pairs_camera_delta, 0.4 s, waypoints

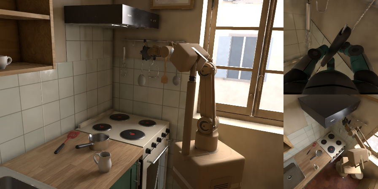R 18 -348 1915, -42 -8 90, 90 11 43, 30, tips 0 -17 122, 25 14 120, -27 15 120. Camera 1628, 4 -97 -24

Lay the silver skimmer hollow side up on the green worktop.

position x=-23 y=-11 z=-18 rotation rx=-12.1 ry=-2.8 rz=+23.5 grip=-15 thumb thumb_x=+0 thumb_y=+7 thumb_z=-4 index index_x=-3 index_y=-2 index_z=-1 middle middle_x=+3 middle_y=-2 middle_z=-1
